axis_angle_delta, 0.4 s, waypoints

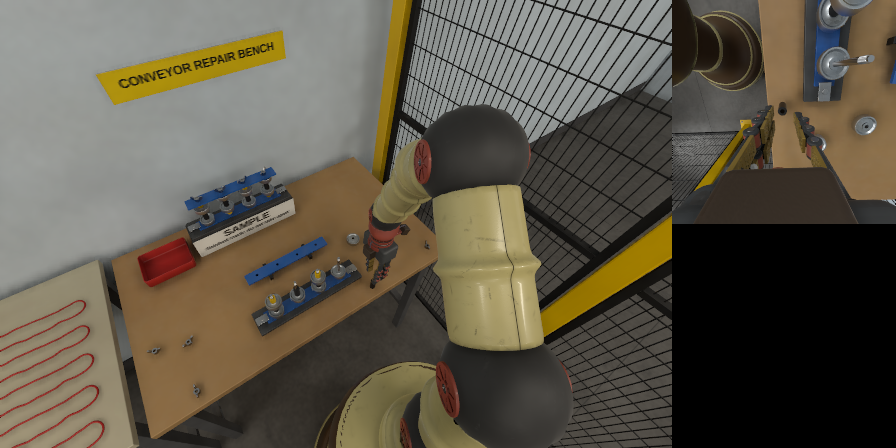R 465 -91 94, 0 0 -100, 96 27 0, 32. Base. Camera 49 167 938, 59 -19 -79, -30 -95 0

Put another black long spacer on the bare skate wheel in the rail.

position: -0.2 -0.2 -5.4
base: 0.0 0.0 0.0
